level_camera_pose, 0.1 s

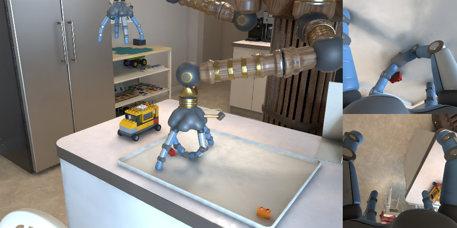R -255 206 1682, 0 100 0, 37 0 -93, 195, tips 0 -110 179, 109 0 179, 0 109 179, -109 0 179. L 58 514 988, 0 100 0, 70 -1 -72, 25, tips 0 22 163, 129 0 170, 0 -22 163, -130 0 170. Base. Camera 1439, 0 35 94, 100 -1 0
R436552670500600500537500407195t500500500i500500500m500500500r500500500 L514629497500600500570499428025t500500500i500500500m500500500r500500500 B500500500

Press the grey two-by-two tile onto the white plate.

L515628497501600500570499428010t500496498i492500505m500506496r508500505
